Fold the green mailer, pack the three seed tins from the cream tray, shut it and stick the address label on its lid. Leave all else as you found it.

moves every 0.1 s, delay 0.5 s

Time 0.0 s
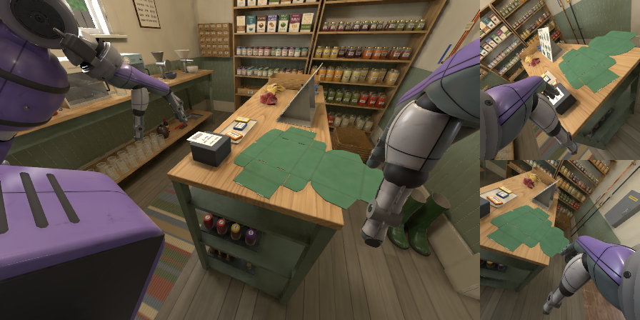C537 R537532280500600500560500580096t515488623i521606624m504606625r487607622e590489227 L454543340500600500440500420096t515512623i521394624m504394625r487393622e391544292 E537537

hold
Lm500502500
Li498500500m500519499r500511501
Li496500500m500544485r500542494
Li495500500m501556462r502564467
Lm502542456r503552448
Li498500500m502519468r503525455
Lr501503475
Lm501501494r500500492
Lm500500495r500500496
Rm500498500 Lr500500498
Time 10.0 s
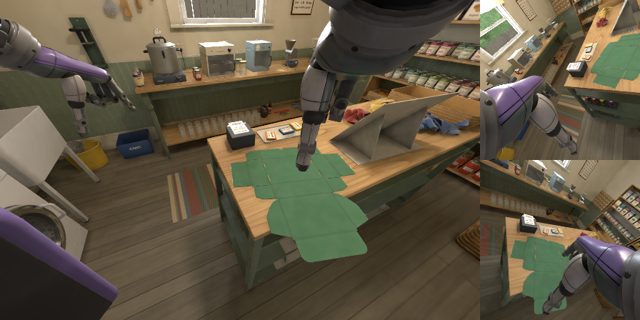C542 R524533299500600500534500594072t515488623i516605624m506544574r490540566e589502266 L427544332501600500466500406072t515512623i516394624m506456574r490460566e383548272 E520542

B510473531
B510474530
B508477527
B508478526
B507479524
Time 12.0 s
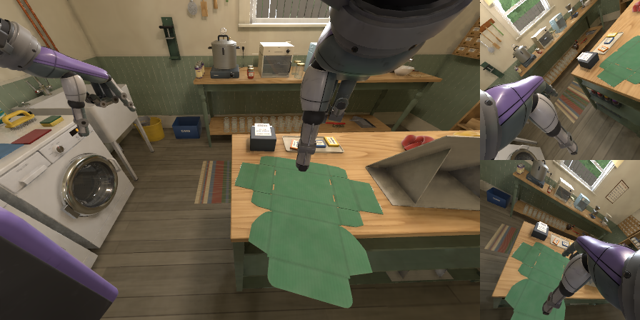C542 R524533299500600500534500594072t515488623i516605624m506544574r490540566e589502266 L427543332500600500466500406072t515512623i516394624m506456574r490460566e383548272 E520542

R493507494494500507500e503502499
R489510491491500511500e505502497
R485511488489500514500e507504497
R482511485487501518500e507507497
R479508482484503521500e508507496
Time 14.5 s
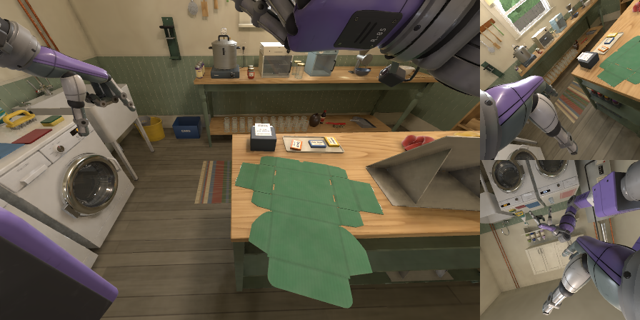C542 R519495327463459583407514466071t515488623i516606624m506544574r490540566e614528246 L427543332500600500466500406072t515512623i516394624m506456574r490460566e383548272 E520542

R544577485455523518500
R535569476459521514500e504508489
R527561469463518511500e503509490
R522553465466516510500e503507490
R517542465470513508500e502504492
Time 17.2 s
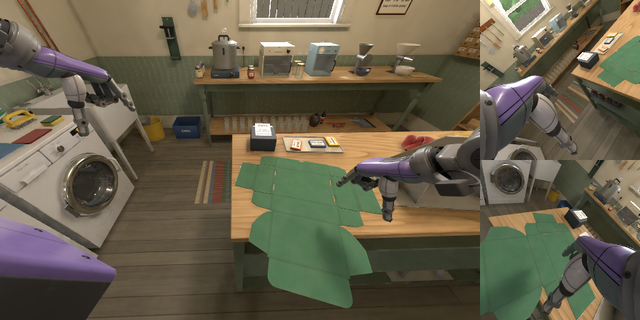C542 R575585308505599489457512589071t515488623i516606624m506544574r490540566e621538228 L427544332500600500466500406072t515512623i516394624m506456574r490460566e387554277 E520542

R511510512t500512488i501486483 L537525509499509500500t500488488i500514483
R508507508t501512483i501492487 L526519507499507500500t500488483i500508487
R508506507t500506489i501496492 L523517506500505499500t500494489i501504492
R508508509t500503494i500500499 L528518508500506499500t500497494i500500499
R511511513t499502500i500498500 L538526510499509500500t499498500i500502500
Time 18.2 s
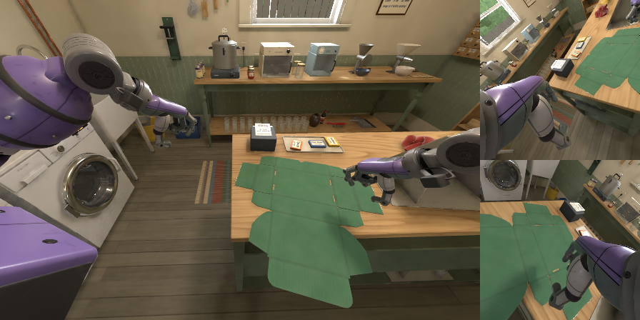C542 R586594319505599489457512589031t516514609i516578608m506544574r490540566e619543234 L460567341497600497442495419031t516486609i516422608m506457574r490460566e390548285 E520542

R514517515 L550535513500512501500e546522513
R513518514 L549535513499512501500
R511521511 L549538513499512501500
R508525508 L544541512500511501500
R505526505 L533548509500508500500
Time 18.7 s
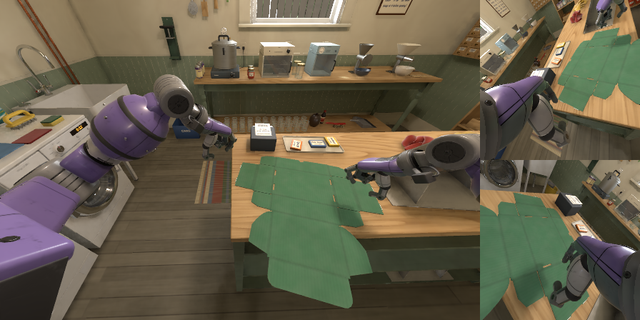C542 R594602328505599489457512589026t516518608i516575607m506544572r490540564e616546240 L487585348493600494425491434026t516482608i516425607m506456573r490460564e413566301 E520542

R502525503 L520550505500504500500
R501514501 L507533502
R500503500 L500510501501500499500
hold
hold
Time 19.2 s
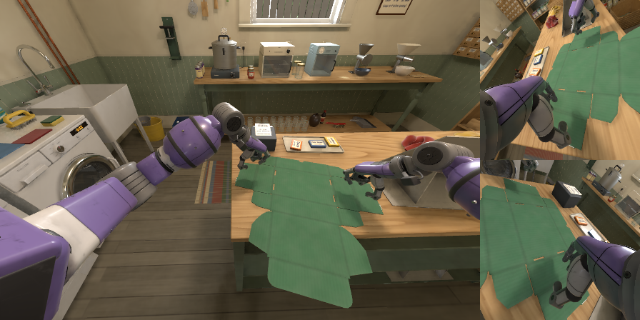C542 R601615335505599489457512589029t516516607i516578608m506544574r490540566e610553247 L516608355489599494412487455029t516484607i516422607m506456574r490460566e442576307 E520542

hold
R500501500 L500502501
R500506500 L500506500
R500511500 L500511500
R500514500 L499514500
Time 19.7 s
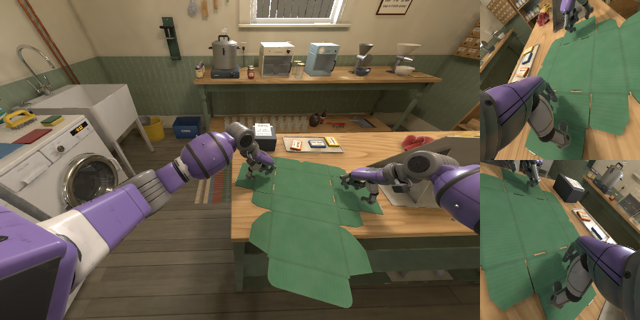C542 R601620336505599490457512589029t516516607i516578608m506544574r490540566e609555248 L519619356489599495411488457029t516484607i516422607m506456574r490460566e444579305 E520542

R500513500 L499513500
R499507500 L500508500
R498503499 L499503500
R490503493e505497494 L491502495
R481502486 L482502490
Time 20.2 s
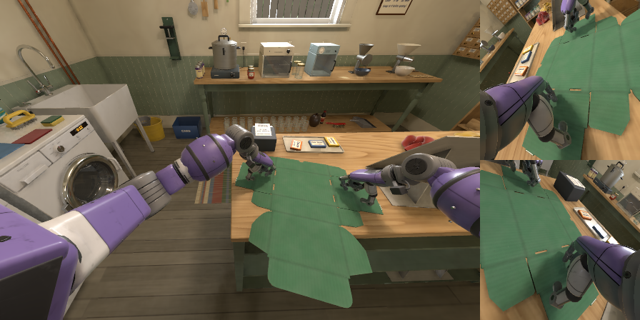C542 R601623336505599489457512589029t516516607i516578608m506544574r490540566e608557249 L519623356489599495411488457029t516484607i516422607m506456574r490460566e444580304 E520542

R476502481 L477502487i500500501
R476502482i499502501 L476502488i500500502
R476502482 L476502488
R476503482 L477502488i500501502
R476503482 L477502488
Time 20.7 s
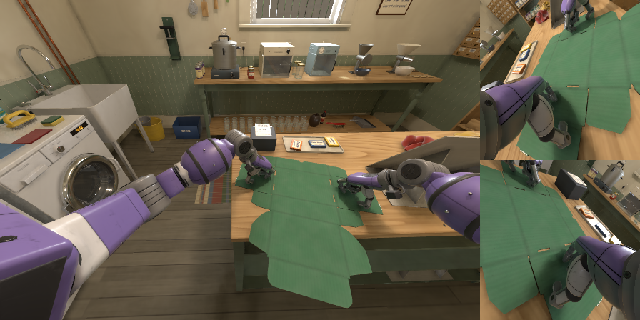C542 R600625335505599490457511590028t516516607i516577607m506544574r490540566e609557248 L518625356490599495411489457029t516484607i516422607m506456574r490460566e443581303 E520542

R476502482i499501502 L477503488
R476502482 L477503487
R476503481i500501502 L476503487
R476503480 L477503490
R479503482e502499495 L481503493t499500500
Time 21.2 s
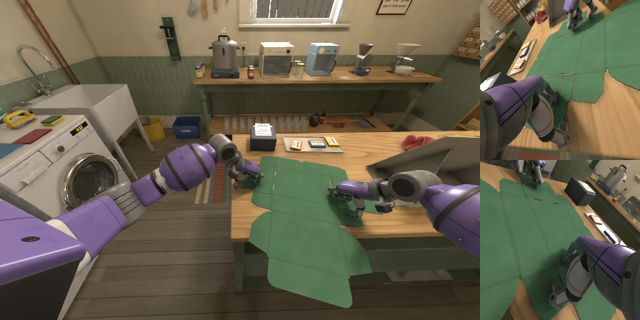C542 R587625326505599490457511590029t516516607i516578607m506544574r490540566e613556240 L506625349490599496411489457030t516484607i516422607m506456574r490460566e429582299 E520542

R487503488 L489502496
hold
hold
Li499500500
R500501500 L499499501
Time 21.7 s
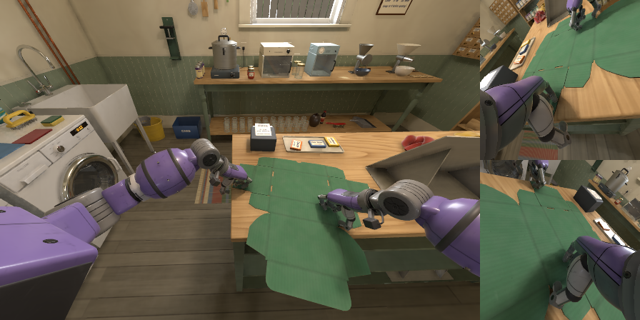C542 R575625316505599491457511590029t516516607i516578608m506544574r490540566e615557235 L494625343490599496411489457029t516484607i516422608m506456574r490460566e417581293 E520542

R507490506499502499500 L501488505499499501500
R516478515499505499500 L504477512499498501500i500500499
R527480526499509500500i500500499 L510481521500496501500
R533491533499511500500i500499499 L514492529500495501500
R536498535499512500500i500499499 L515497533499494501500
R536498535499512500500 L515498533499494501500
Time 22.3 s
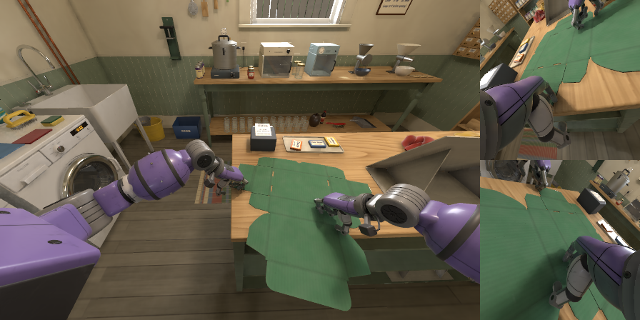C542 R572625314505599490457511590029t516516607i516578608m506544574r490540566e616556234 L492625342489599495411488457029t516484607i516422608m506456574r490460566e415580292 E520542

R536498535499512499500e488497526 L515498534500494501500
R536498536500512499500e485496529 L515498534501494501500
R536498536500512499500 L515498533501494500500
R535499535500512499500 L514500532500494500500
R528510528500510499500 L511510525500495501500
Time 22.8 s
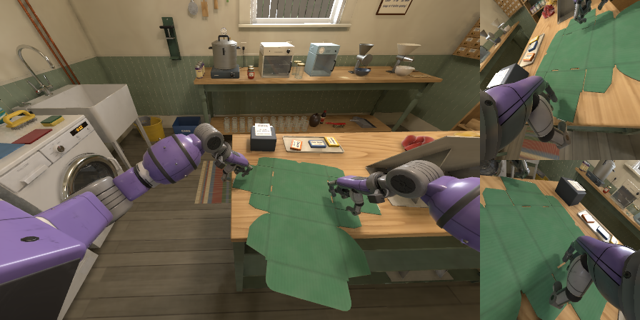C542 R588618329503599487475513596029t516516607i516578608m506544574r490540566e612554243 L498618356488599492415486449029t516484607i516422607m506456574r490460566e429577302 E520542

R523519523500507499500 L508519518501497501500
R513519513500504499500 L504518509501498500500
R504512504 L501511503
R500507500 L500507499
R499506499 L500506498
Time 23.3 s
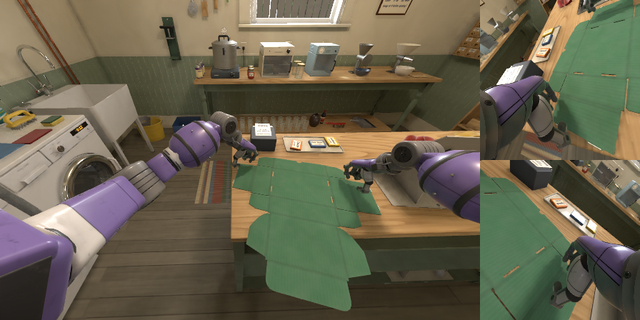C542 R605617347500599485495515599029t516516607i516578608m506544574r490540566e603553257 L505617372488599490421484441029t516484607i516422607m506456574r490460566e442574309 E520542

R497505498500500499500 L499504496
R493502495 L497502493
R489500491 L493501491
R487500487 L489500492
R485501485 L487500493
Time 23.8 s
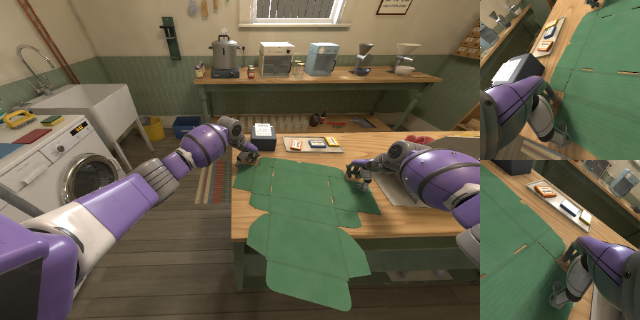C542 R612624353499599485502515599029t516516607i516578608m506544574r490540566e592556268 L507624377488599490423484438029t516484607i516422607m506456574r490460566e449574309 E520542

R484501485 L487500494
R484501485e514497485 L487500494
R484501485e512496486 L487500493
R484501485e510498487 L486500493
R485501486 L486500493
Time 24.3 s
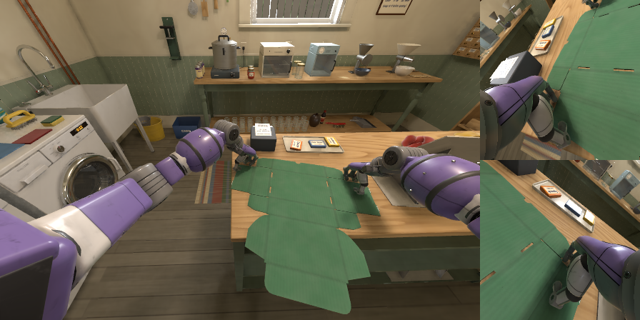C542 R607625349500599485502515599029t516516607i516578608m506544574r490540566e599557261 L504625373488599490423484438029t516484607i516422607m506456574r490460566e444576307 E520542

R485501486 L487501493e484499496
R484501486 L487500493
R485501486 L487500493
R485500485 L486500493
R485500485i500499500 L486501493
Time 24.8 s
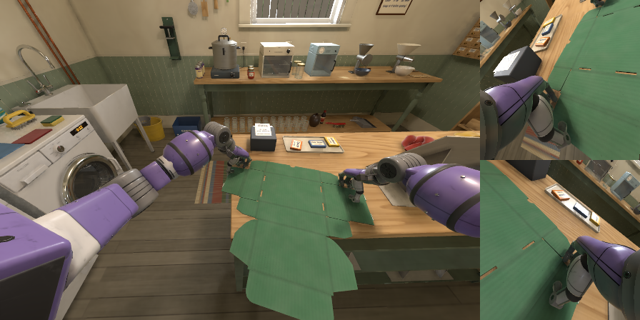C542 R598625341500599485502515599029t516516607i516578607m506544574r490540566e607556252 L497625370488599490423485438029t516484607i516422607m506456574r490460566e436578304 E520542

R485501486 L487500493
R489501491 L492500495
hold
hold
hold
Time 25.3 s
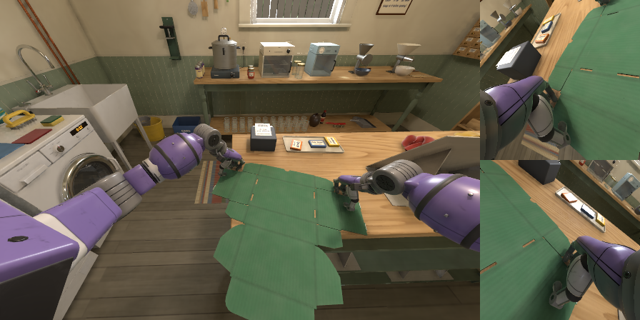C542 R590625333500599485502515599029t516516607i516578608m506544574r490540566e610556246 L490625366488599490423485438029t516484607i516422607m506456574r490460566e427577301 E520542

R497486503 L504483485499504500500
R493474507498500500500i500501500 L507469468498508500500
R486476513497501500500e494488518 L509477454497511500500
R479483519496501500500e487491526 L512492444495513500500
R477489522495501500500e482495530 L514499441494514500500
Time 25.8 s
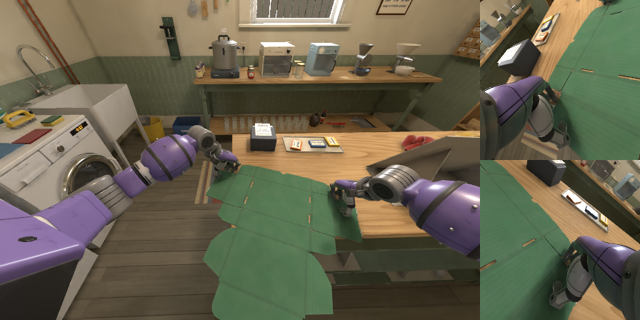C542 R586625329500599485502515599029t516516607i516577607m506544574r490540566e611556244 L486625364488599490423485438029t516484607i516422607m506456574r490460566e423577299 E520542

R475492523495501500500e478497532 L514499439494514500500
R475496521494501500500e475498531 L513500439495514500500
R475495523495501500500e473497530 L514500439495515500500
R475495523495501500500e470497530 L514500439494515500500
R476496522495501500500e468497528 L514500441494514500500
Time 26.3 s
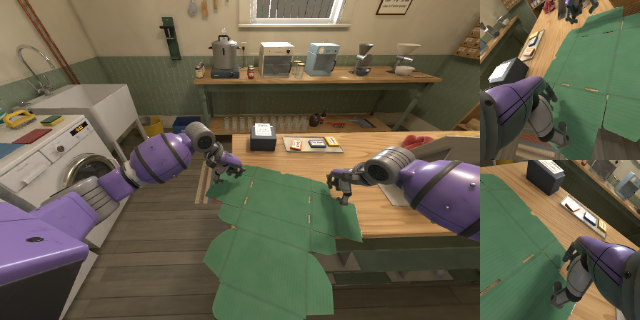C542 R580616334500598481503519598029t516516607i516578607m506544574r490540566e609552251 L490616345486598489414483451029t516484607i516422607m506456574r490460566e417576297 E520542

R476496525496501500500e463496528 L514500439494514499500
R480501525496501500500e459497527 L513501442495514499500
R486505526497500500500 L512507448496513500500
R495509525498500500500 L510514457496510500500
R498509518 L508512469497507500500
